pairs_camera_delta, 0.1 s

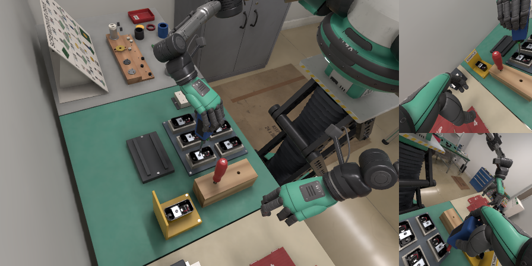R 22 -37 754, -1 64 76, 81 45 -37, 35, tips 18 20 124, 20 71 125, 4 70 125, -12 68 121, -27 67 109. L 190 171 627, -11 57 82, 97 -10 20, 54, tips 15 -12 124, 23 -81 125, 6 -81 126, -10 -40 66, -21 -40 59. Base. Camera 1584, 11 -59 -80

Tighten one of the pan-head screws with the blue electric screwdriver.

R: position x=+0 y=-2 z=-3 rotation rx=-0.4 ry=+2.4 rz=+3.1 grip=-15 thumb thumb_x=-2 thumb_y=+42 thumb_z=-17 index index_x=+0 index_y=-26 index_z=-8 middle middle_x=+1 middle_y=-11 middle_z=-4 ring ring_x=+0 ring_y=-6 ring_z=-1 little little_x=+0 little_y=+0 little_z=+0 | L: position x=+0 y=+0 z=+0 grip=+1 thumb thumb_x=+0 thumb_y=+1 thumb_z=+0 index index_x=+0 index_y=+0 index_z=+0 little little_x=+0 little_y=+0 little_z=+0 | base forward=+0 left=+0 turn_left=+0.0
